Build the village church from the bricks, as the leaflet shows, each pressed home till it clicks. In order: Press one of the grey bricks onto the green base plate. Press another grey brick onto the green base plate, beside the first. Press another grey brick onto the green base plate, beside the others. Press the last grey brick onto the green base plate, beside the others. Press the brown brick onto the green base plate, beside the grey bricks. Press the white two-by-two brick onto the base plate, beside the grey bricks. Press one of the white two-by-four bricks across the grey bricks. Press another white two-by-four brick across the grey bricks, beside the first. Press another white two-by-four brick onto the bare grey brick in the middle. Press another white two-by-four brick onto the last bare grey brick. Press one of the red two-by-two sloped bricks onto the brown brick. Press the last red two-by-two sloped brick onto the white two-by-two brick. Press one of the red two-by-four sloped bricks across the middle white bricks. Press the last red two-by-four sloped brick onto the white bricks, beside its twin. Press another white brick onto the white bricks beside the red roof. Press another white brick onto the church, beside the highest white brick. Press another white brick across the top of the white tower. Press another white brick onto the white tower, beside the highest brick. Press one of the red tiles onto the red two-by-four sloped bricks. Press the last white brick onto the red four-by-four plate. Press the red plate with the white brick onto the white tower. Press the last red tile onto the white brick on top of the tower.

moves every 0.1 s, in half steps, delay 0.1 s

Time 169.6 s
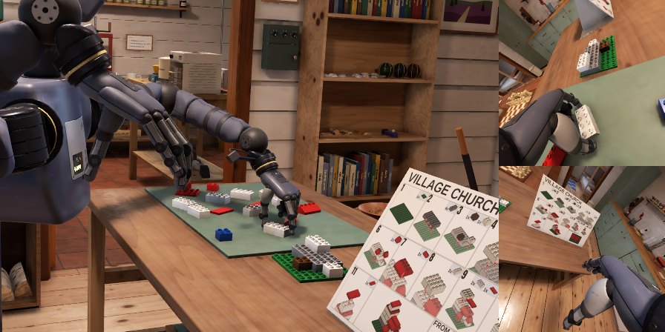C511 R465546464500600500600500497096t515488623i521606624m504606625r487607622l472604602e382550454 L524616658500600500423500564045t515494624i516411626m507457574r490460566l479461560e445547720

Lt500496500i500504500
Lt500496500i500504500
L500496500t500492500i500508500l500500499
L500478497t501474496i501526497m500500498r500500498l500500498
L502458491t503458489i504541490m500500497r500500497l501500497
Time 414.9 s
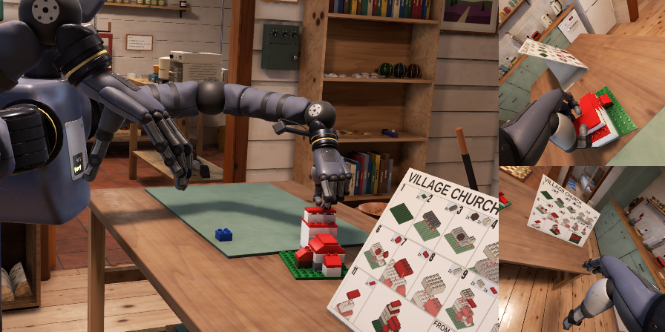C511 R465546464500600500600500497096t515488623i521606624m504606625r487607622l472604602e382550454 L545594617500600500480500598010t517470607i518435608m507457574r490460566l479461559e478541686

L500514500t500502498i501507497m500500499r500500499l500500499
L500518500t500501500i499500500m500500501r500500501l501500500
L499526502t500498499i500504499m499500500r500500499
L499532504m500500499r500500499l500499499
L500538503i500503500m500500498r500500498
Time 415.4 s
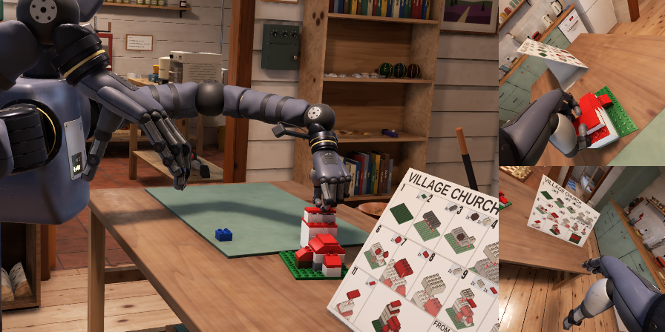C511 R464546463500600500600500497096t515488623i521606624m504606625r487607622l472604602e382550454 L545595617501600499480501598007t517469604i518437606m506457574r490460566l479461559e478542686

L499538504m500500498r500500498l500499498
L500528507m500500498
L500510507r500499498
L500494507
L501492506m500500499l500500499
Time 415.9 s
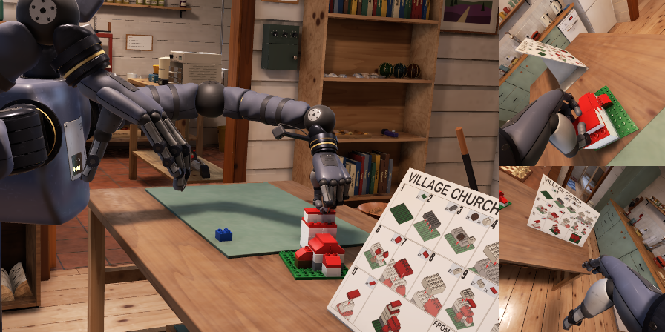C511 R464546463500600500600500497096t515488623i521606624m504606625r487607622l472604602e382550454 L545596617500600500480500598005t517468604i518439606m506457571r490459563l479460557e478543685

Lt500499501i500503500
L498496499t500500502i499498502m500500502r500501503l500501503
Ll500501503
Lt500501501
Li500499500m500500502r500500501
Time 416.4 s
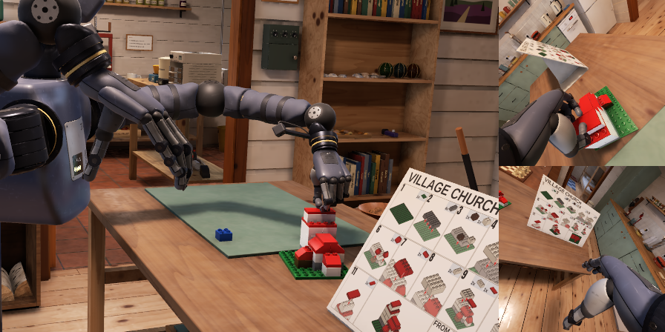C511 R465546464500600500600500497096t515488623i521606624m504606625r487607622l472604602e382550454 L545595617500600500480500598005t517468606i518438608m506457572r490460565l478461559e478543686

Lt500502500i500499500m500500502r500500501
L499484502t499509500i499491499
L496464502t498516503i497483502
L484444511t497518510i497477514
L466434525t499519516i499484516
L444436540t500512513i500492511e456464557
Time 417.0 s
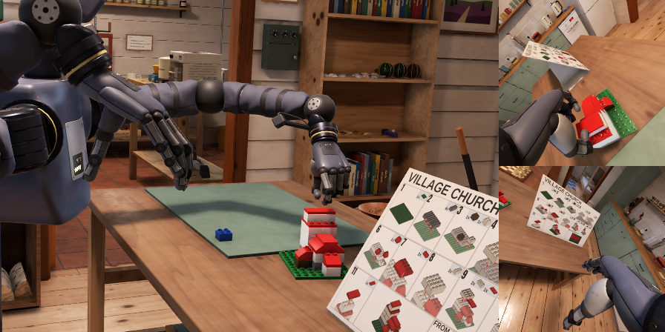C511 R465546463500600500600500497096t515488623i521606624m504606625r487607622l472604602e382550454 L544588618500600500480500598028t516482610i515421613m506457574r490460566l478461559e477540687

L424448553i500497504
L420460555i500498501
L430468550t500501500
L447476537t499502500
L461482525
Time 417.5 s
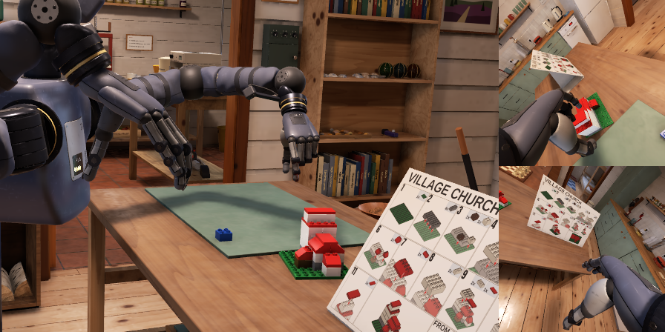C511 R465546464500600500600500497096t515488623i521606624m504606625r487607622l472604602e382550454 L526575631501600500480500598045t516494623i515411624m506457574r490460566l478461559e463534704

L476490515
hold
hold
hold
hold
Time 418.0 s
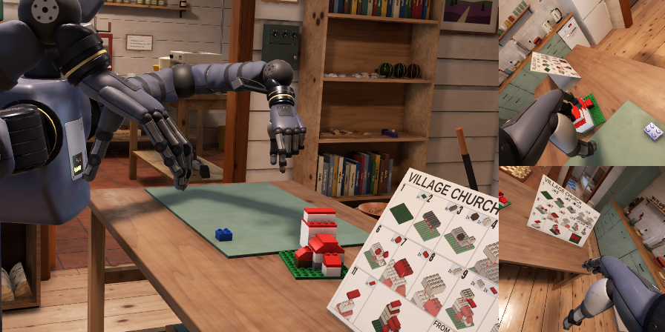C511 R465546464500600500600500497096t515488623i521606624m504606625r487607622l472604602e382550454 L520572634500600500480500598047t515496623i515411624m506457574r490460566l478461559e458534709

hold
hold
hold
hold
hold
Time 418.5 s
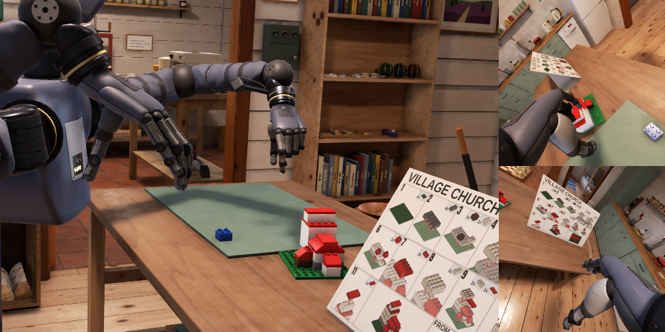C511 R465546464500600500600500497096t515488623i521606624m504606625r487607622l472604602e382550454 L520573634500600500480500598047t515496623i515411624m506457574r490460566l478461559e458534709

hold
hold
hold
hold
hold
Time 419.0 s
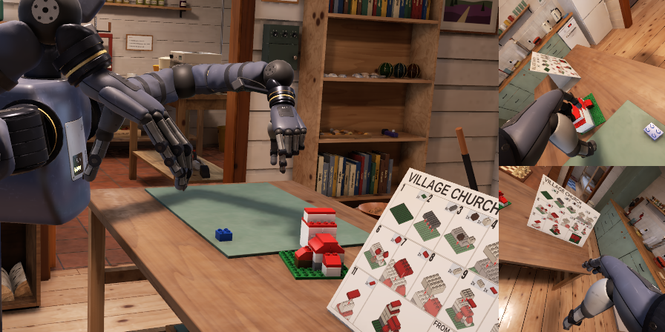C511 R465546464500600500600500497096t515488623i521606624m504606625r487607622l472604602e382550454 L520573634500600500480500598047t515496623i515411624m506457574r490460566l478461559e458534709

done
